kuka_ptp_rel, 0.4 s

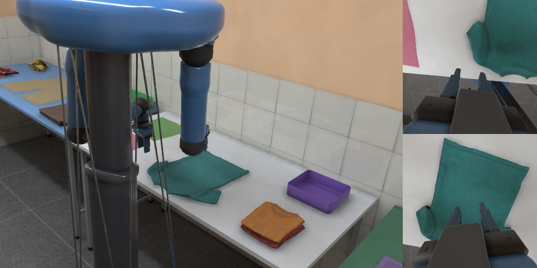R joints -17 2 100 -7 -89 16, 483 -118 133, 24 -5 -97, 1 -100 6, 44. L joints -20 -13 116 -3 -94 -12, 366 124 132, 15 0 -99, -52 -85 -8, 43. Torso joints 800. Base. Camera -1140 -636 953, 87 28 -40, 32 -94 5

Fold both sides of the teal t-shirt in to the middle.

R: PTP_REL {A1 0.68, A2 12.70, A3 -16.56, A4 -0.41, A5 2.57, A6 9.75}
R: GRIP(40.9)
L: PTP_REL {A1 -0.72, A2 5.66, A3 -5.17, A4 0.73, A5 -3.39, A6 2.55}
